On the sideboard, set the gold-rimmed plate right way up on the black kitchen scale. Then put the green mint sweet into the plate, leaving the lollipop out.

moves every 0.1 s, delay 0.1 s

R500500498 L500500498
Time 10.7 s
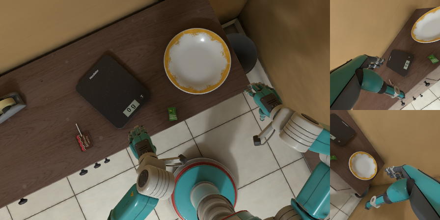C585 R550680270500600500456500590064t510492581i514569582m503570583r492570580l481569568e600674239 L485688247500600500544500410063t510508581i514431582m503430583r492430580l481431568e469677188

R500502499 L500502499e501505504
R500507499e496512504 L500508499e501515507
R500515499e494521507 L500515499e500526509
R500522499e495527507 L500521499e500532510
R500526499e497529506 L500526499e499535509
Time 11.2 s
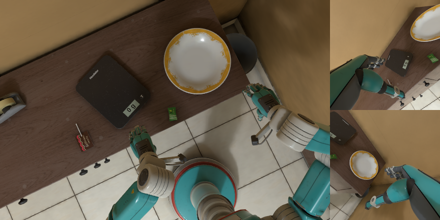C585 R550686271500600500456500590064t510492581i514569582m503570583r492570580l481569568e599682241 L485695247500600500544500410063t510508581i514431582m503430583r492430580l481431568e469687191

R500527498e497530506 L500527498e499535508
R500524498e496528506 L500525498e500532508
R500521498e496525505 L501522498e501528507
R500521498e496524505 L501521498e501527507
R500519498e496523505 L500519498e501526507
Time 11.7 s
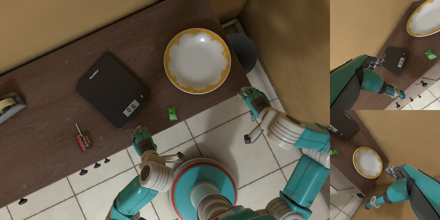C585 R550698270500600500456500590064t510492581i514569582m503570583r492570580l481569568e599694243 L485707247500600500544500410063t510508581i514431582m503430583r492430580l481431568e468700194

R500517499e496521504 L500517499e501524507
R500519499e496522504 L500519499e501525507
R500519498e495524505 L500519498e502527508
R501515497e494522505 L501515498e503525509
R501507497e494514504 L501507497e503515507
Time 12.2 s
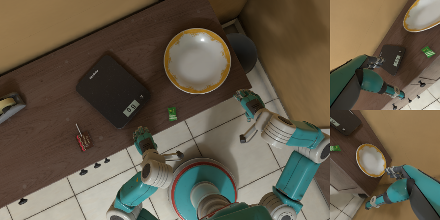C585 R550709270500600500456500590064t510492581i514569582m503570583r492570580l481569568e597706244 L485717247500600500544500410063t510508581i514431582m503430583r492430580l481431568e469714197

hold
hold
hold
hold
L502503502503501501500t500495501i500504501m500506500r500506500l500504502
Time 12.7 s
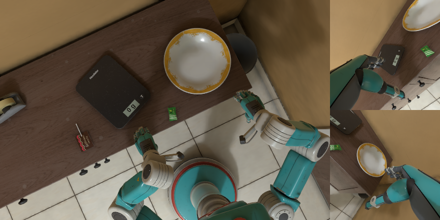C585 R550710270500600500456500590064t510492581i514569582m503570583r492570580l481569568e596710245 L485718247500600500544500410063t510508581i514431582m503430583r492430580l481431568e469718199

L506507506506502502500t500488501i500512501m500512500r500512500l500509504e498505500
L511512511510503504500t500487500i500513500m500512500r500512500e496505496
L515517515514504506500t500489500i500510500m500512500r500512500l500507503e496505496
L517520517516505507500t500490500i500509500m500512500r500512500l500515501
L518520518517505507500t500488500i500511500m500512500r500512500
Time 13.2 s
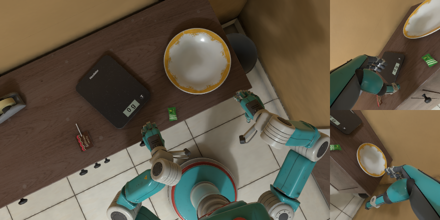C585 R550710270500600500456500590064t510492581i514569582m503570583r492570580l481569568e596710245 L490724253493598517539519410039t510494582i514445583m503445583r492445580l481441572e468720197

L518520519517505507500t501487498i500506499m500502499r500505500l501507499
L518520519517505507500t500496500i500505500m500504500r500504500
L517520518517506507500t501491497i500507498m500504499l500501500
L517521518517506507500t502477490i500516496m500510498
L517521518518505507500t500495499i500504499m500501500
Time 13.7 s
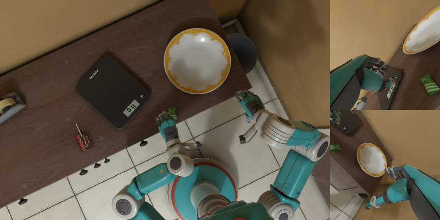C585 R550710270500600500456500590064t510492581i514569582m503570583r492570580l481569568e596710245 L499735265483586547525550417014t511480581i514457582m503455582r492454580l482452572e470729200

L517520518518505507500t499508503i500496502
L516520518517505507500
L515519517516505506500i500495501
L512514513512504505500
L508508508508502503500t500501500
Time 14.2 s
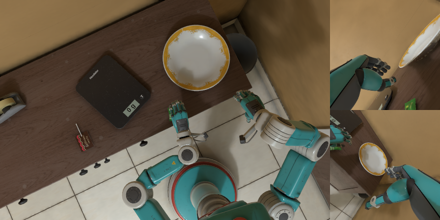C585 R550710270500600500456500590064t510492581i514569582m503570583r492570580l481569568e596710245 L508745275480566572511575435017t510483582i514456583m503455582r492455580l482454572e475741203

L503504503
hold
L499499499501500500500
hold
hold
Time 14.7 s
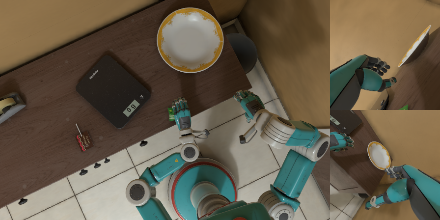C585 R550710270500600500456500590064t510492581i514569582m503570583r492570580l481569568e596710245 L509747277479562576508579439018t510483582i514455583m503455582r492455580l482454572e478744204

L500499498
hold
L499499498499502501500t500512500i500488500m500488500r500489500l500489500
L498499498496504502500t500518500i500482500m500482500r500484500l500485499
L496499498494507503500r500486500
L495499498491511504500r500491499l501494498
L494498497489513505500l501497499
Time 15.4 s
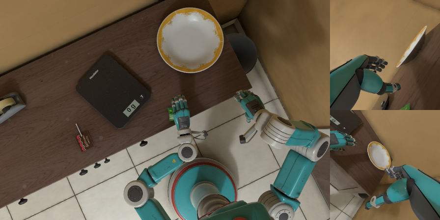C585 R550710270500600500456500590064t510492581i514569582m503570583r492570580l481569568e596710245 L509747277482565574502575434048t510498583i514439583m503440583r492441581l481440572e475742203

L494498497488514505500l500498499
L494498497488514505500r500499500l500499500
L494498497489514505500l500499500
L495499498489513505500
L495499498488513505500
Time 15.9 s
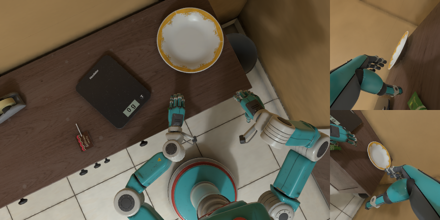C585 R550710270500600500456500590064t510492581i514569582m503570583r492570580l481569568e596710245 L506747276493578562477559422054t510501582i514437583m503437582r492437580l482437570e469732199

L495499497488514505500
L495499497488514505500
L495499498488513505500
L494498498488513505500
L495498497488514505500
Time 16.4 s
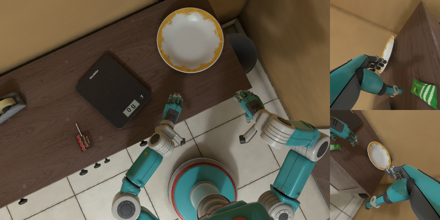C585 R550710270500600500456500590064t510492581i514569582m503570583r492570580l481569568e596710245 L503747275498591542451536421054t510501582i514437583m503437582r492437580l482437570e470717199

L497499497488514505500
L497500497488514505500
L496500497488515504500
L496499497489515505500
L496499497489514505500
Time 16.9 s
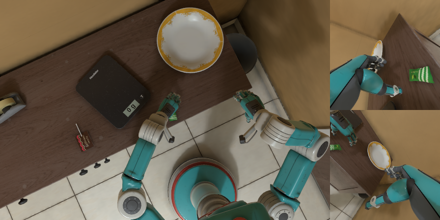C585 R550710270500600500456500590064t510492581i514569582m503570583r492570580l481569568e596710245 L500747275498597524431516429054t510501582i514437583m503437582r492437580l482437570e474718204

L497499497490512505500
L498500497492509504500
L498499496495506502500
L499499496
hold
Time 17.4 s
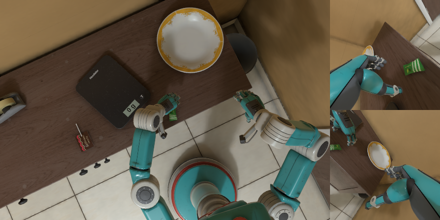C585 R550710270500600500456500590064t510492581i514569582m503570583r492570580l481569568e597710245 L499746274494599508418500443054t510501582i514437583m503437582r492437580l482437570e483718210

L500500497
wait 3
Lt500501500i499499500m500504500r500501500
Lt500503499i498497499m500517495r500511499l500505502
Lt500505498i497495498m501531481r501530488l502521501
Lt500506498i497495498m501529470r502535472l505536487
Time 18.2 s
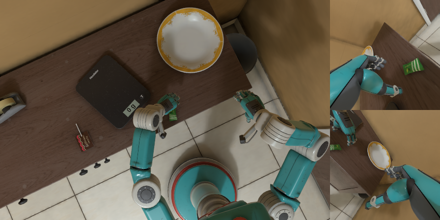C585 R550710270500600500456500590064t510492581i514569582m503570583r492570580l481569568e597710245 L499746274494599508418500443051t510503582i513435582m503448580r492443580l482439571e483718210

Lt500504498i498496498m502517473r501524468l504532471
Lm501505484l503516471
Ll500503482
Lm500500498l500499494
Lt500498499i500503498r500500497l500499496
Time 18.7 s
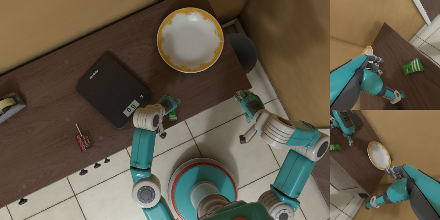C585 R550710270500600500456500590064t510492581i514569582m503570583r492570580l481569568e597710245 L499746274494599508418500443046t510507580i510431580m504471550r493473547l486475543e483718210

L501502495t500491495i499512493
L502505494t500489493i500512493l500500498
L503507493500501500500t500491495i500506497
L503509492t500491500i501507500m500500499r500500499l500500499
L503510492500501500500t500501499i500501499l501500500
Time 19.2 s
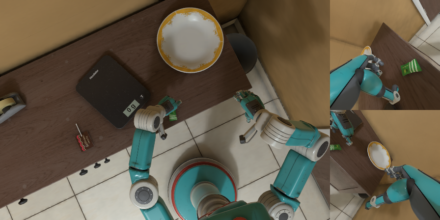C585 R550710270500600500456500590064t510492581i514569582m503570583r492570580l481569568e596710245 L499748273494599508417500444030t510497574i510443574m504471549r493474544l486474539e481719209

L503510492t501494500i501507498
L504510492500502500500t500501497i500498498
L504510492m500500501
L503511493i499496500
L502511494e498504499
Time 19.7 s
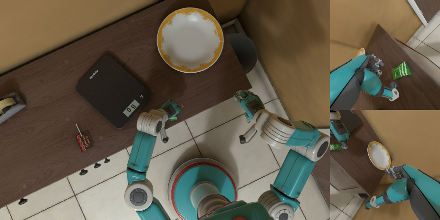C585 R550710270500600500456500590064t510492581i514569582m503570583r492570580l481569568e597710245 L501754270494599508416500446025t510493573i511445573m504471549r493473543l486474539e478722207

L501513495500501500500e500503500
L501513496e501507502
L501512497e501508500
L500510498
L500506498
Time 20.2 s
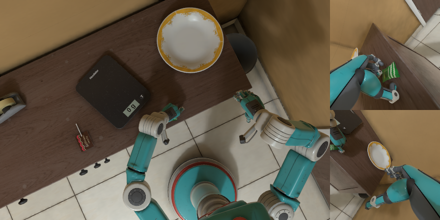C585 R550710270500600500456500590064t510492581i514569582m503570583r492570580l481569568e596710245 L502762269494600508416500446027t510495572i510443573m504471549r493473543l486474539e476725206

hold
L500502498500500500500t501500500
hold
Lt500497500i500505501
Lt500496500
L500501498
Lt501496501i501505501
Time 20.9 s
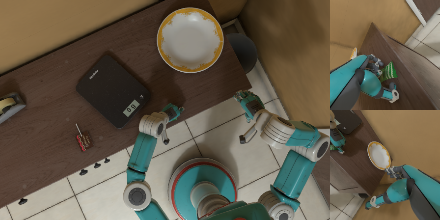C585 R550710270500600500456500590064t510492581i514569582m503570583r492570580l481569568e596710245 L502762269495599509416500446025t510493572i510444572m504471549r493473543l486474539e476725207

Lt501497500
Li500505500
L499502497i500499500
Lt500499500
Lt500498500
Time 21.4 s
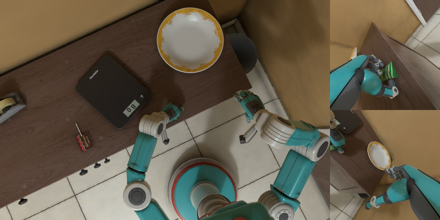C585 R550710270500600500456500590064t510492581i514569582m503570583r492570580l481569568e596710245 L502762269495599509416500446019t511488572i510447572m504471549r493473543l486474539e476725206

Lt500496500i500499501
hold
Lt501496500
hold
hold
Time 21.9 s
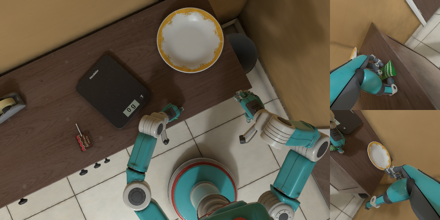C585 R550710270500600500456500590064t510492581i514569582m503570583r492570580l481569568e596710245 L502762269495599509416500446016t511485572i510447572m504471549r493473543l486474539e476725206

hold
Lt499501500i500502501
Lt500498500i501506500m500500498r500500499l500500499
L500502498t500497499i501507500r500500498l500500498
Lt500496499m500500498
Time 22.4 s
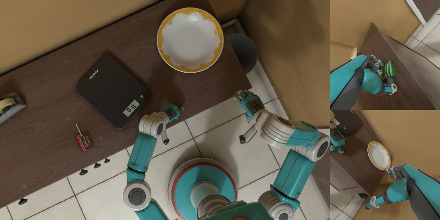C585 R550710270500600500456500590064t510492581i514569582m503570583r492570580l481569568e596710245 L502762269495599509416500446015t511484572i510448572m504471548r493474543l486474539e476725206

Lt500495499m500500498r500500498
Lm500500498r500500498l501500498
Li500506500m500500498
Lm500500498r500500498
L500501497i501506500m500500498l500500498
L500498497m500500498r500500498
L499494497
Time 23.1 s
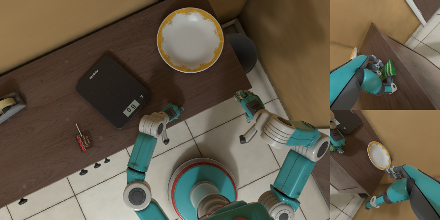C585 R550710270500600500456500590064t510492581i514569582m503570583r492570580l481569568e596710245 L502762269495599509416500446013t511483571i510449572m504471544r493474539l486474535e476725206

L498489497500499500500
L497485496501498500500t501495499i501506499m500500498r500499499l500499500
L491483492501495500500
L483483489501492500500
L474480485501488499500
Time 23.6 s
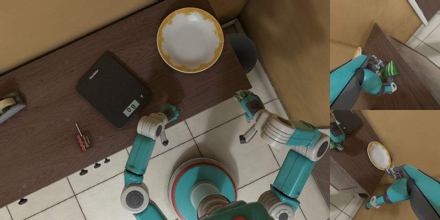C585 R550710270500600500456500590064t510492581i514569582m503570583r492570580l481569568e596710245 L500757268494599509418500443012t511483572i511450573m504471542r493473537l486473534e474722204

L468477482501485499500
L465474480501483499500t500495499i500507498m500499500r500499500l500499499
L465474480502482499500e485486475
L465474480502482499500
L465474480501483499500
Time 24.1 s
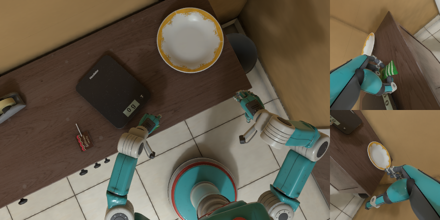C585 R550710270500600500456500590064t510492581i514569582m503570583r492570580l481569568e596710245 L481743258493599510439504421012t511483572i510450573m504470541r494472537l486472534e463714188

L465474480501483499500
L465474480501483500500
L465474481502483500500
L466475482502483499500
L471478483501485499500
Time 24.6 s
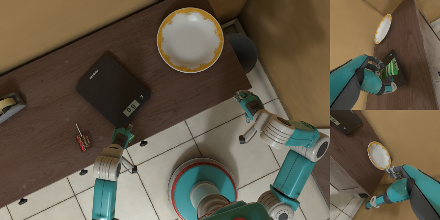C585 R550710270500600500456500590064t510492581i514569582m503570583r492570580l481569568e596710245 L464731249492599510464506407012t511483572i510450573m504470541r494472537l486472533e460711179

L476482486501488500500
L483487490501491500500e501494497
L491492494500494500500e502494499
L497496496
L500498498
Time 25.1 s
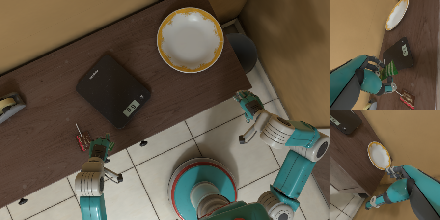C585 R550710270500600500456500590064t510492581i514569582m503570583r492570580l481569568e596710245 L452722243491599510484508402012t511483572i510450573m504470541r494472537l486472533e460708174

hold
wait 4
L502499498
hold
hold
hold
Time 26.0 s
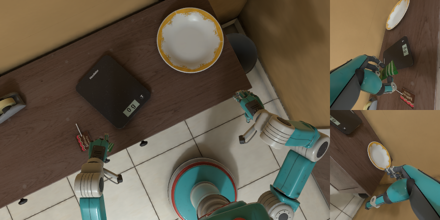C585 R550710270500600500456500590064t510492581i514569582m503570583r492570580l481569568e596710245 L452722243491599509484508402012t511483572i510450573m504470541r494472537l486472533e460708174

R500500499500500501500 L501500499
R497501498498500503500 Li501507497
R491502497495501508500
R484503495491502515500
R479504492485503521500e500507502
R474503489479505527500e500507502
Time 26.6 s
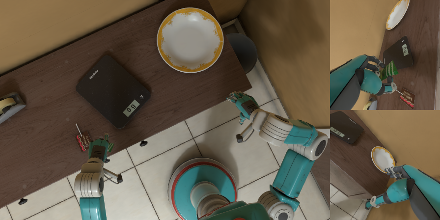C585 R544711268484598490458503591064t510492581i514569582m503570583r492570580l481569568e596711246 L452722243491599509484508402012t511483572i510451573m504470541r494472537l486472533e460708174

R470499487472507532500e499509503
R468494485464509535500e500512503
R470487485455512537500e500513503
R473479488445514538500e499513503
R478472494436514538500e498515504
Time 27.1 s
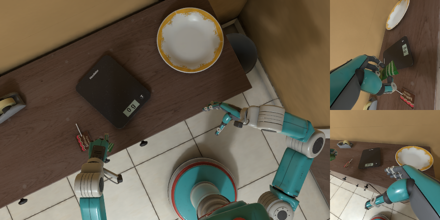C585 R526706261429547447462538584064t510492581i514569582m503570583r492570580l481569568e597716247 L452722243491599509484508402012t511483572i510451573m504470541r494472537l486472533e460708174

R486468504427514536500e499517503
R495467516420512535500e500517502
R504471530414510534500e501517501
R512480542410507533500
R518493551409504533500
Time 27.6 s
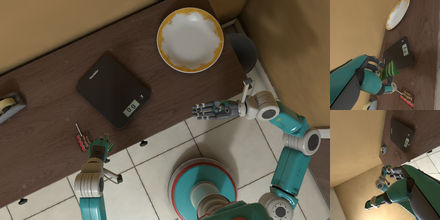C585 R522688270428431491431573498064t510492581i514569582m503570583r492570580l481569568e598724248 L452722243491599509484508402012t511483572i510451573m504470541r494472537l486472533e460709174

R523507556411501534500
R525521557414500536500
R526533552419501537500
R526542545425502537500
R524548536432504536500e501512498
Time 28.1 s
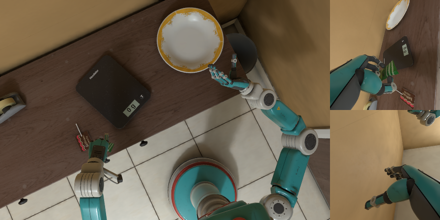C585 R535699302468474591416463460064t510492581i514569582m503570583r492570580l481569568e600732247 L452722243491599509484508402012t511483572i510451573m504470541r494472537l486472533e460709174

R522550527440506534500e501510498
R519546519448507531500e500509498
R516541512457508527500e499507499
R512535506466508521500e499506499
R509526503476507515500e499503500
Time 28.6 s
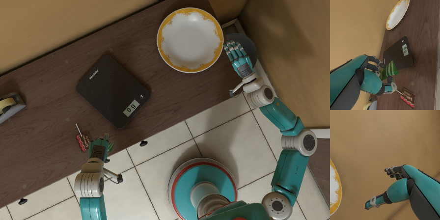C585 R546727315470553579458418539064t510492581i514569582m503570583r492570580l481569568e602738245 L452722243491599509484508402012t511483572i510451573m504470541r494472537l486472533e460708174

R506516501485504510500e498503500
R503507499493502505500
hold
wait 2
R501499499500500500500
R501500498t500505501i500496501m500494500r500494500l500496502
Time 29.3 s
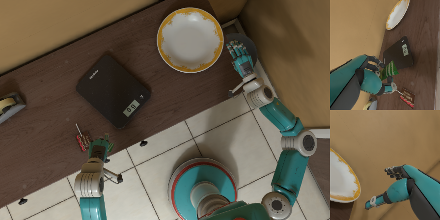C585 R547732315468561572467421552064t510492581i514569582m503570583r492570580l481569568e602739244 L452722243491599509484508402012t511483572i510451573m504470541r494472537l486472533e460708174

R500503496500501500500t500512501i500488501m500488500r500488500l500491504
R499507494500503500500t500513500i500487500m500488500r500488500
R499510492500505500500t500511500i500490500m500488500r500488500l500493503
R500511490500505500500t500510500i500490500m500488500r500488500l500485501
R500511489500506500500t500512500i500489500m500488500r500488500
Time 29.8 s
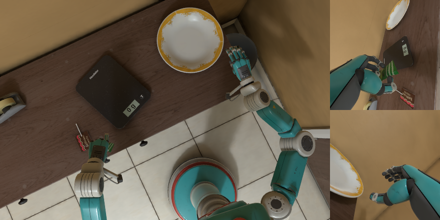C585 R547736312472562574470422555037t510508582i514554583m503553583r492553580l481556573e602743243 L452722243491599509484508402012t511483572i510451573m504470541r494472537l486472533e460708174

R500512490500506500500t501513498i500494499m500498499r500495500l501493499
R499513490500506500500t500503500i500495500m500496500r500496500
R499513490500505500500t501509498i500493499m500496499l500499500
R498513491500505500500t502524490i499484495m500490498
R497513493500505500500t500506499i500496499m500498500
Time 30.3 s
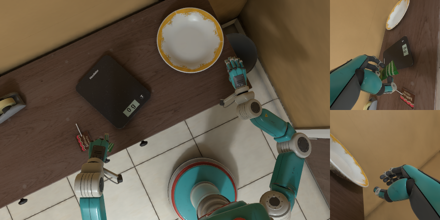C585 R547743308479562576476422557015t511520581i514543583m503545582r492546580l482548572e602748241 L452722243491599509484508402012t511483572i510451573m504470541r494472537l486472533e460708174

R495513497500504500500t499493502i500505501m500501501
R493513501500503500500
R492511504
R492509507
R491509508
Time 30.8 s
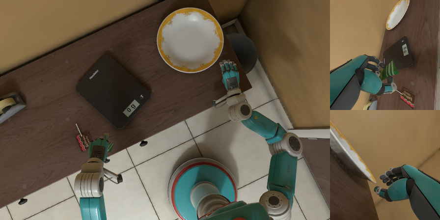C585 R543749309484562577479422559017t510518582i514545583m503544583r492545580l482546572e597753241 L452722243491599509484508402012t511483572i510451573m504470541r494472537l486472533e460708174

R491509508t500499500
R489508509
R488508510e481500506
R488507511
R488507511
